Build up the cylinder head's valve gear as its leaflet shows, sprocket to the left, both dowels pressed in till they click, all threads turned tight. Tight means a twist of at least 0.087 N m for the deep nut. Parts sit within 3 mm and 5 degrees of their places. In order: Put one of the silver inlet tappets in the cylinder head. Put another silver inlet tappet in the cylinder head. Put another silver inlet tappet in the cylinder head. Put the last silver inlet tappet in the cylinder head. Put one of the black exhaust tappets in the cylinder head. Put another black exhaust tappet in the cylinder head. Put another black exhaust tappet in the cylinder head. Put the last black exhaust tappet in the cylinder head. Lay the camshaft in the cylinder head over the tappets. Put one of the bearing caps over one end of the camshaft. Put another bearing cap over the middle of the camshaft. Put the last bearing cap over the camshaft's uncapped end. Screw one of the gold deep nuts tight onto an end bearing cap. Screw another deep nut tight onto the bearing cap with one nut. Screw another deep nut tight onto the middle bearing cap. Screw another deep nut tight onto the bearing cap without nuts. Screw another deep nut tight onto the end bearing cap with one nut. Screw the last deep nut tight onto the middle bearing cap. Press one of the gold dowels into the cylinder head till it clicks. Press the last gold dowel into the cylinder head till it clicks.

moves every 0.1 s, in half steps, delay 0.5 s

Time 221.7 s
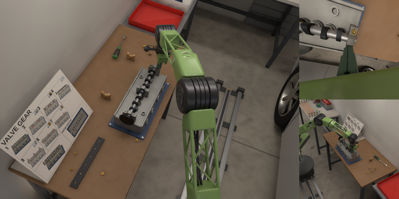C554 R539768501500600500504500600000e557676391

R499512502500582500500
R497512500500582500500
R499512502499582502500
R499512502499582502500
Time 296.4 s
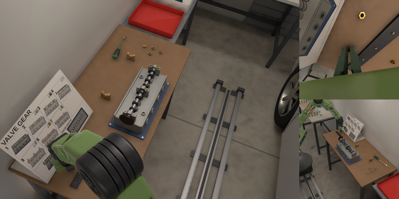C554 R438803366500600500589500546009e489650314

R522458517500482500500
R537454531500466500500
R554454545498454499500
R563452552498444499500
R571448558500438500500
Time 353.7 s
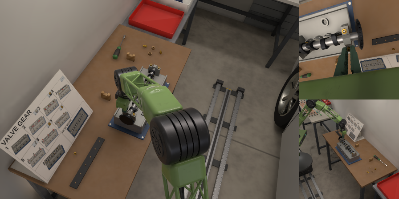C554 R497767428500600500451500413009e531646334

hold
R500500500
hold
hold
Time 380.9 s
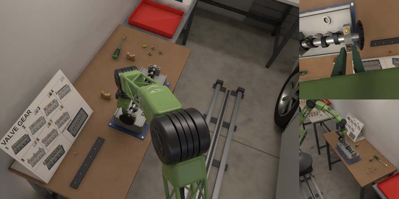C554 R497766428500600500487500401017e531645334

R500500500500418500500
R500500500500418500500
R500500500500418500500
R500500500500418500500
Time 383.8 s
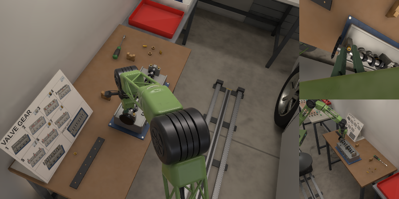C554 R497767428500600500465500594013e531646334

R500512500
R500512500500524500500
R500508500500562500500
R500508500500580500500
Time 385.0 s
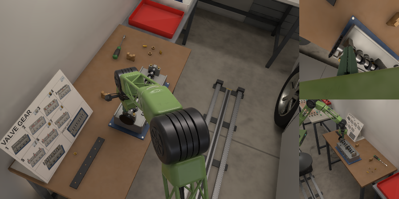C554 R497768428500600500467500594000e531646334

R500512500498584499500
R500512500500584500500
R500512500500584500500
R500512500500584500500
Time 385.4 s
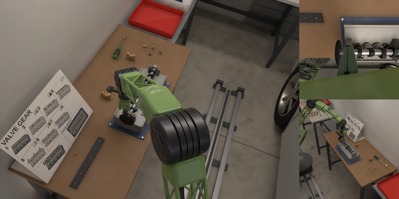C554 R497768428499600500528500596000e531646334

R500512500499584502500
R500512500499584502500
R500512500498584499500
R498512499500584500500
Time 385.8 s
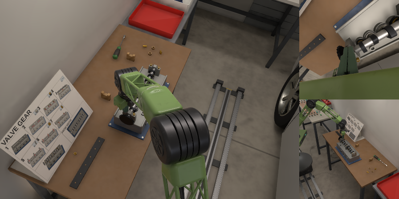C554 R497768428500600501579500562000e531646334

R498512499500584500500
R498512499499584502500
R497512500499584502500
R497512500500584500500
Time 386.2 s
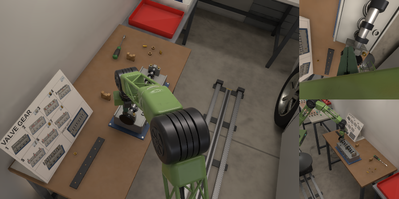C554 R497768428500600500600500505000e531646335

R498512499500584500500
R498512499500584500500
R498512499500584500500
R498512499499584502500
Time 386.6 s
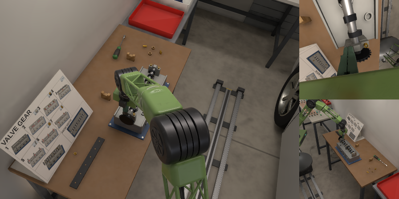C554 R497768428500600500584500446000e531646335

R497512500499570502500
R497512500500540500500
hold
hold
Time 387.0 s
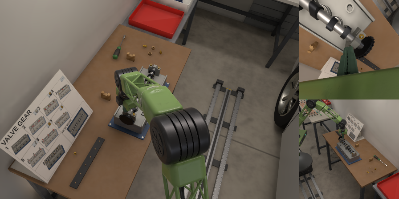C554 R497768428500600500537500407000e531646334

R497502500
R496492499499500502512
R493490499
R490492500
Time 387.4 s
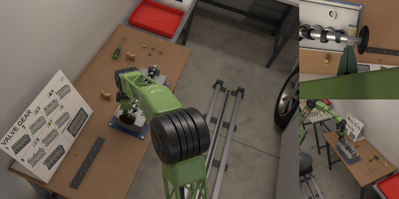C554 R497768428500600500498500400000e531646334

R492498501
hold
hold
hold
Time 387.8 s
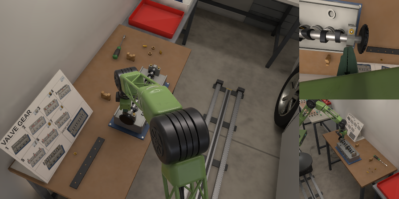C554 R496767428500600500498500400004e531646334

hold
R500504500500506500497
R499508502500514500500
R499510502500516500500
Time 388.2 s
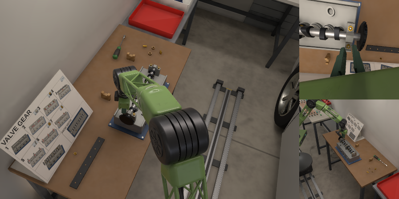C554 R495767428500600500498500400018e531646334

R500508500500514500485
R502504501500508500500
hold
hold
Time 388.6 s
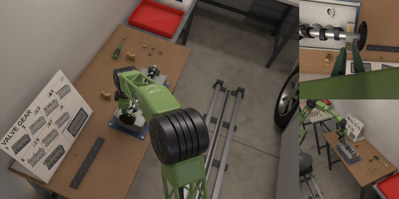C554 R495767428500600500493500400015e530646334

R502500501500516500500
R500500503500534500500
R500500503500540500500
R500500503501540498500
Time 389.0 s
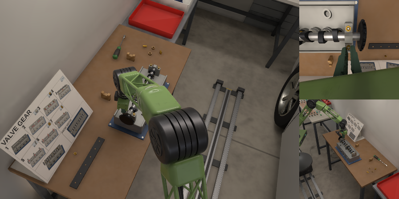C554 R495768428500600500486500401010e530646335

R503500502501540498500
R502500501500540500500
R502500501500540500500
R502500501500540500500
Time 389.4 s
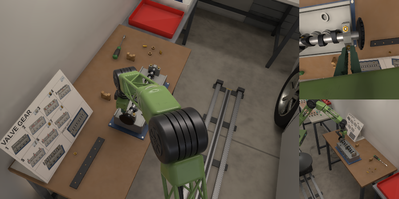C554 R495768428500600500464500407009e530647335

R502500501500540500500
R502502501500540500500
R503502502500540500500
R502502501500536500500
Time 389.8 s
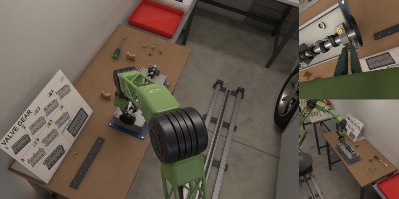C554 R496768429500600500442500419009e530647335

R502502501500524500500
hold
hold
R500500500500500500510
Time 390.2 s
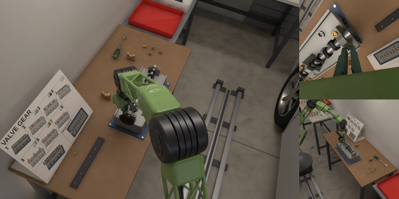C554 R496768429500600500421500439010e531647335

R500498500500500500507
hold
hold
hold
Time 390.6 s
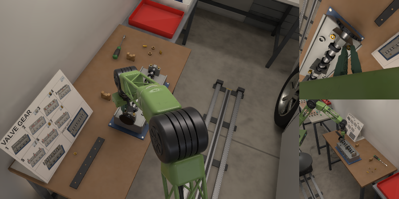C554 R496768429500600500415500448010e531647335

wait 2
R499496502
R500492500
R500484500
R500476500500498500503
R495468496500494500500
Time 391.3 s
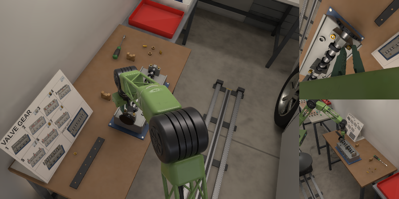C554 R496768429500600500415500448018e531647335

R487464490500486500500
R475472480500472500500
R464486472500458500500
R454498464500446500500
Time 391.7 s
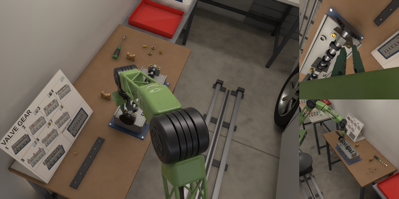C554 R496765429500600500415500447019e531646334

R449502461500440500500
R443512456500436500500
R443522456500434500500
R443532456500432500500
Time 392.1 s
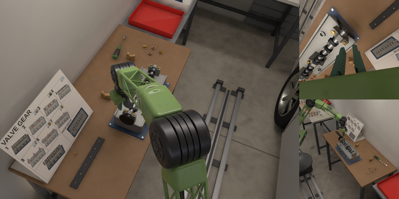C554 R491759425500600500427500431021e529643330

R443542456500434500500
R442546455500434500500
R440548456500434500500
R443548456499434502500
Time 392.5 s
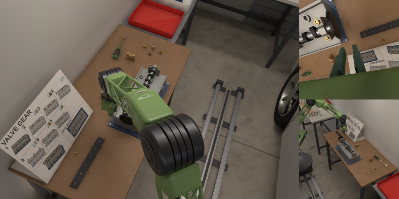C554 R479761416500600500467500406021e523642325

R443550456499432502500
R443548456500432500500
R442548455500434500500
R443546456500434500500
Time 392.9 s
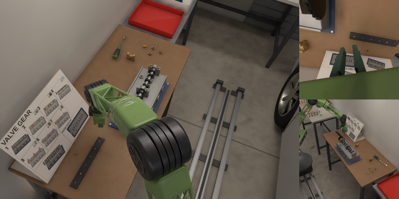C554 R467771406500600501517501401021e515643323

R445546457500436500500
R449542461500442500500
R457534467500450500500
R468526475499462502500
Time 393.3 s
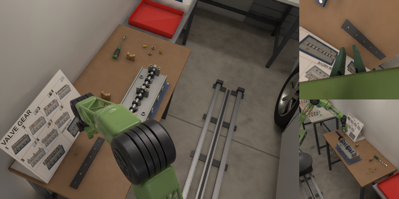C554 R454782397500600500563500422021e506647322

R478518483499474502500
R489510491500486500500
R494504495500494500500
hold
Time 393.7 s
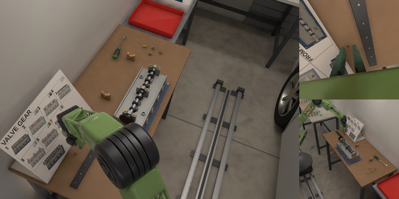C554 R443791388500600501590500457021e497650321

hold
hold
hold
hold
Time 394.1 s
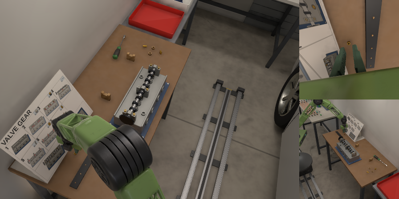C554 R440793386500600500595500469021e495651321

R500508500
R500518500
R502524501
R502526501
R500526503
R499528502500502500500
R500524500
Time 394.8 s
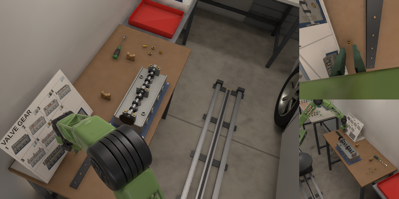C554 R440795386500600500595500469021e494652322

R500520500500500500480
hold
hold
R500498500
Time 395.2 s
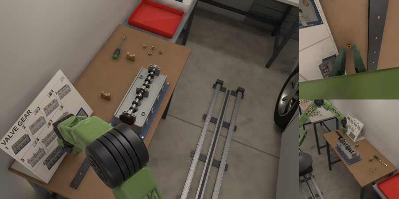C554 R440800386500600500595500469021e492655324

hold
hold
hold
hold
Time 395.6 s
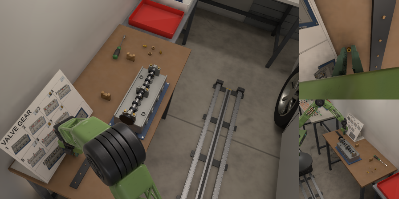C554 R440804386500600500595500469010e491656325

R500496500
R500492500
R502480501
R504470505500496500500
R516464518500482500500
R528466532500468500500
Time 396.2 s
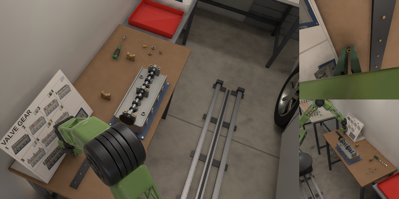C554 R440803386500600500595500469009e491656325

R541468545500454500500
R548468552500444500500
R555468560500440500500
R558468563500436500500
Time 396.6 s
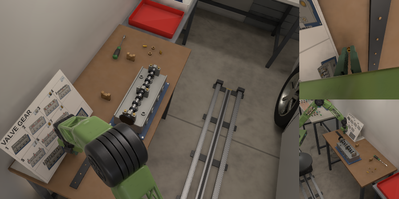C554 R441798387500600500596500472009e494654323

R559466564501434498500
R559466564501432498500
R556466564500432500500
R556466564500434500500
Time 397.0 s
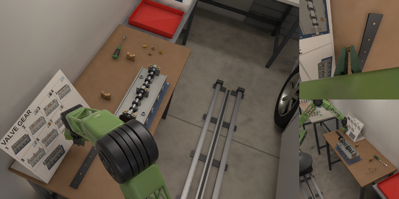C554 R450791397500600500600501508009e502652327

R559466564500434500500
R559468564501432498500
R559468564501432498500
R556466564500434500500
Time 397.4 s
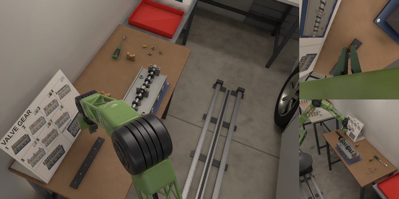C554 R463784411500600500583500555009e511651332

R558466565500434500500
R558470565500434500500
R558470563500434500500
R558468563502432501500
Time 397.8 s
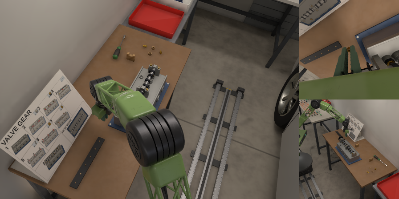C554 R475776425500600500546500589009e519652337

R558470563502432501500
R559472564501434498500
R556482564501434498500
R556490561500436500500
